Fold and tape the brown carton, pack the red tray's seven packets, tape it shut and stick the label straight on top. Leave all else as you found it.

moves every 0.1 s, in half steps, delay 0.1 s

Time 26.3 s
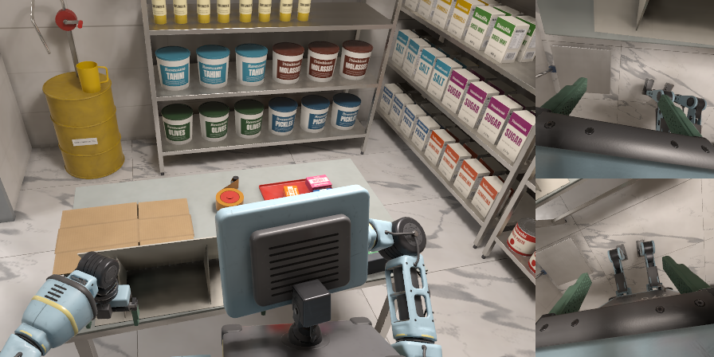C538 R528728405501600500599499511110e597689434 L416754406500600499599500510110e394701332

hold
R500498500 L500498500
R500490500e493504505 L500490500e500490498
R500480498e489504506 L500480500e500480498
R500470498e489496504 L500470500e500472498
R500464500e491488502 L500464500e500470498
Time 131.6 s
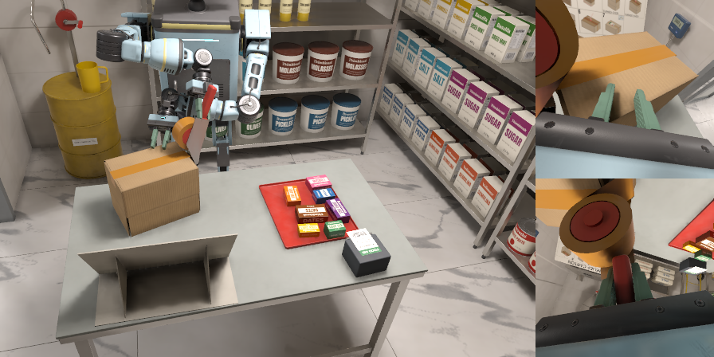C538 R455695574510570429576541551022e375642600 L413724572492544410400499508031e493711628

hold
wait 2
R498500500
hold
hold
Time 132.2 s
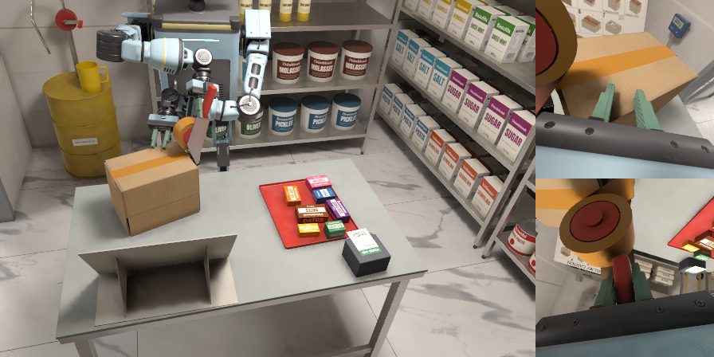C538 R455695575510570429576541551022e375642600 L413724572492544410400499508031e493711628

R498500498
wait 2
R504452503500500498500e497472507 L502488498
R509406506503500494500e493448515 L502456500
R511382506503502494500e494440519 L500452498
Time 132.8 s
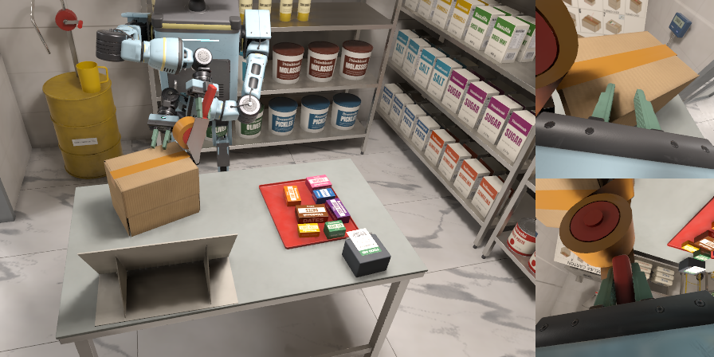C538 R456689575511571430577539551022e374637602 L413722571493546411400500508031e493709627

R506394503505504497500e497452518 L500484502
R486414477510516500500e495464513
R460434444518530503500e496474511
R439456415524540504500e499488506
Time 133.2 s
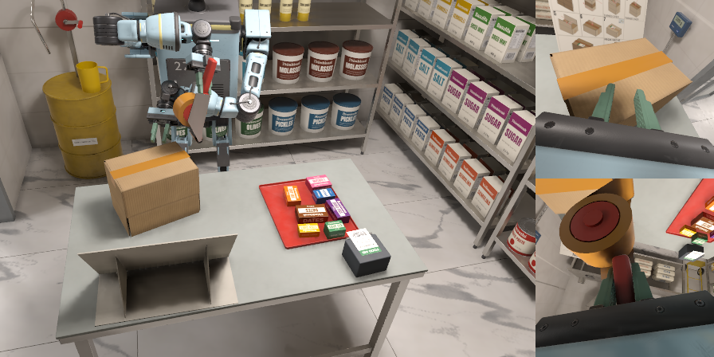C538 R454668572506575435582534547022e374629605 L413717572493546412400500508031e492708626

R429464401524544504500e503492505
R427472399522542504500
R429470403518538503500
R419472420516536503500
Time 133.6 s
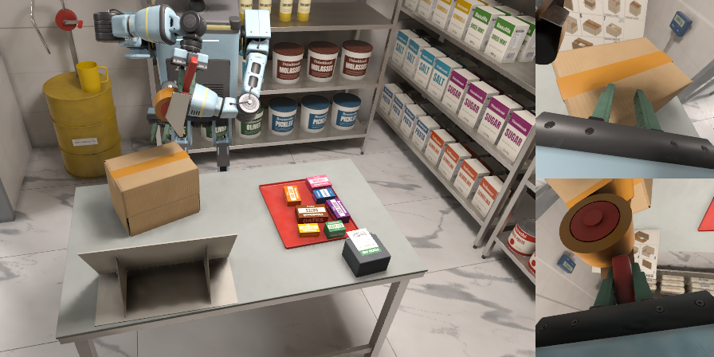C538 R439660551486586451592529525022e377628605 L413718571493547412400500508031e492708626

R406480440516534501500
R387490471514532499500
R374498499515530497500e423490508
R369500514515528495500e405480521
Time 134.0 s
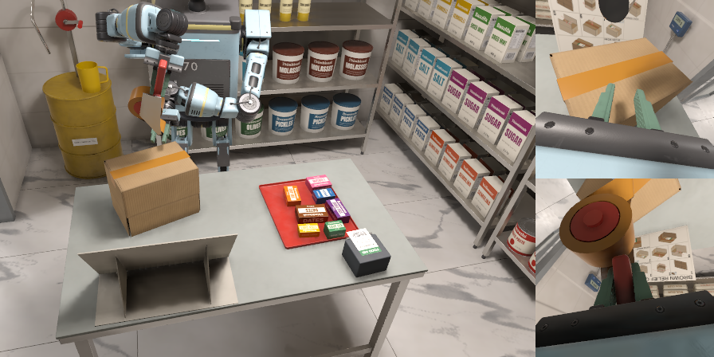C538 R417656541476591466596527504022e369627606 L413718571493547412400500508031e492708626

R370502520516526491500e404480525
R380516530518524489500e403490527
R393534541521524488500e403508527
R408556554521524484500e400528526 L500500500
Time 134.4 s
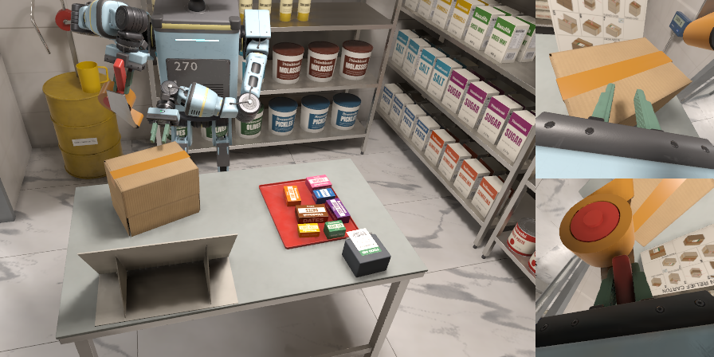C538 R390659547479596482597519488022e347625611 L413718571493547412400500508031e492708626

R422574567524524480500e399542530
R427586574526526478500e400554534
R431584575529526477500e405558541
R431586575533526474500e412560545
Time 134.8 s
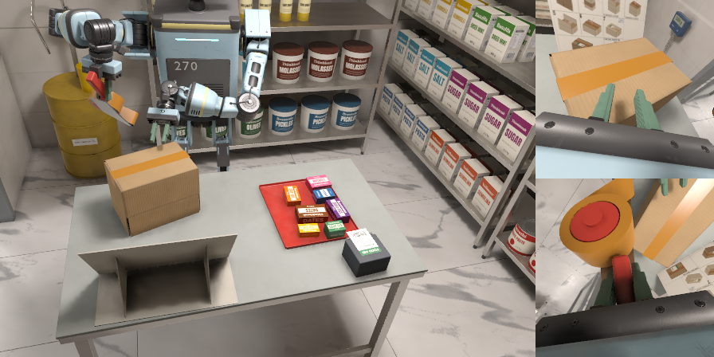C538 R373675562493600501596507471022e324636620 L413717571493547412400500508031e492707626

R433584575536526472500e419562552
R433582575538528471500e429562554
R433578575542530471500e438558558
R433582575546530470500e447558555
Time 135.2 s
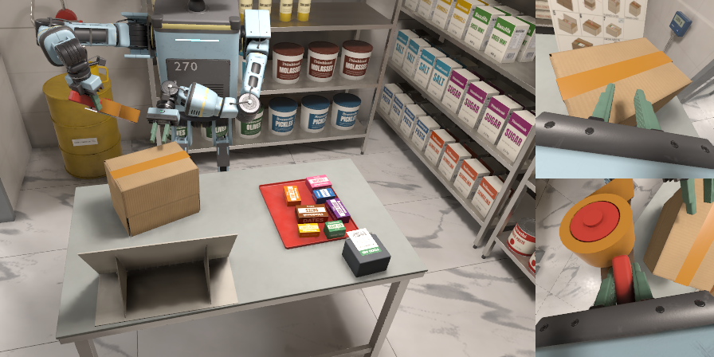C538 R358694578518595526588497452022e308650632 L413717571493547412400500508031e492707626

R436578571547530468500e455554555
R438574570549532464500e464550550
R441564564549532466500e476542540
R462542542533522478500e488524522
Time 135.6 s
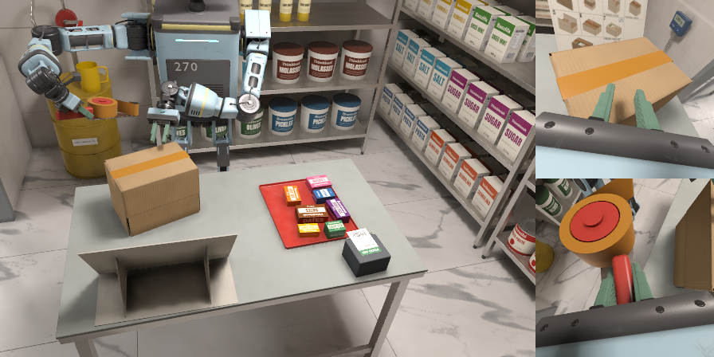C538 R344711594549573548572497431022e300660643 L413718571493547412400500508031e492708626

R487514516514508492500
hold
hold
R500498500
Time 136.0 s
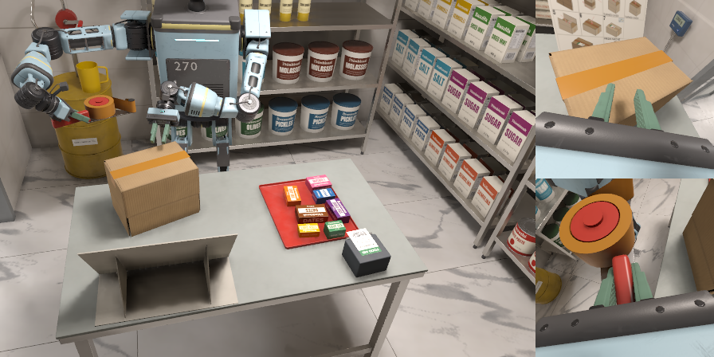C538 R341714598556565551567500426022e299661644 L413718571493547412400500508031e492708626

hold
hold
R500498502 L498500500
hold
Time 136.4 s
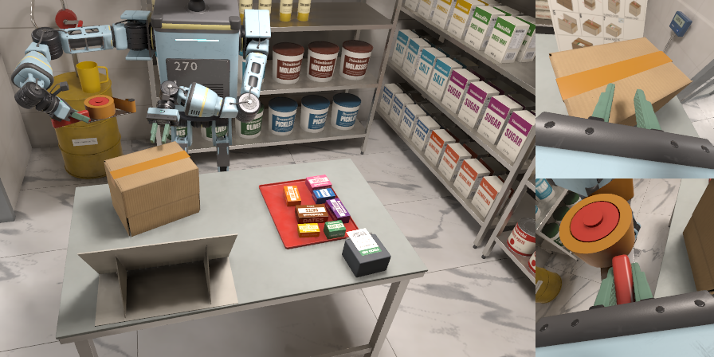C538 R341714598556565551567500426022e299661644 L413718571493547412400500508031e492708626

hold
hold
B500500502
B501499507
B502498515
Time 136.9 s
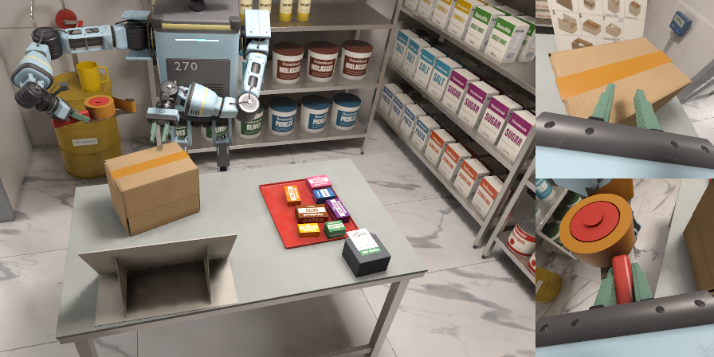C538 R341714598556566551568500426022e300661643 L413718571493547412400500508031e492708626

B503497524
B504497532
R500496500502500498500 B505496540
B506495547
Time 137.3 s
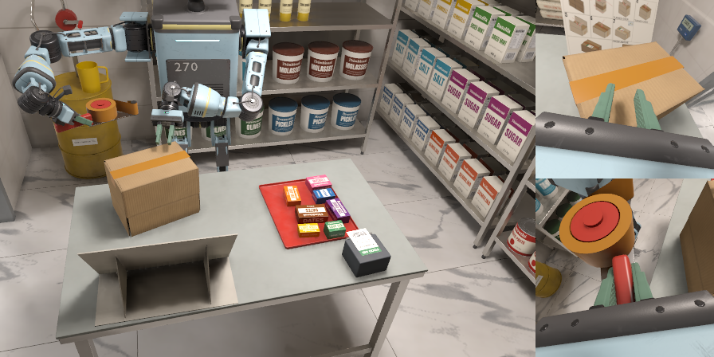C538 R348714589551565555573500432022e303661629 L422718568500547412400500500031e497708630

R500498500503500496500 B507494554
B508494561
R500498498504500499500 B509493566
B509492571
